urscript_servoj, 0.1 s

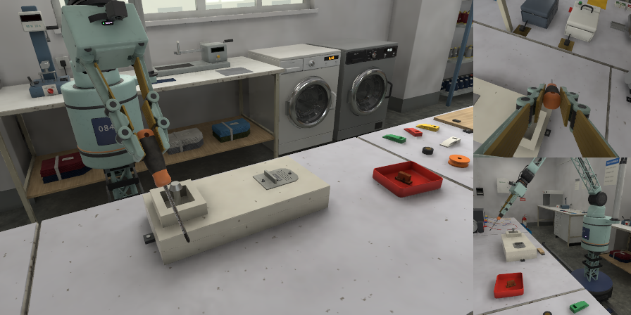R joints 0 33 110 -85 -7 74, 942 34 250, 60 11 -79, 21 -98 2, 31. Torso joints 146. Camera 1455 -29 461, -82 36 -45, 43 90 -5
servoj([0.0055, 0.5844, 1.9247, -1.4753, -0.1173, 1.2939])
rq_move(210)
set_torso([0.146])

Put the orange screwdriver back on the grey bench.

servoj([0.1016, 0.6333, 1.8964, -1.4261, -0.2515, 1.0972])
rq_move(255)
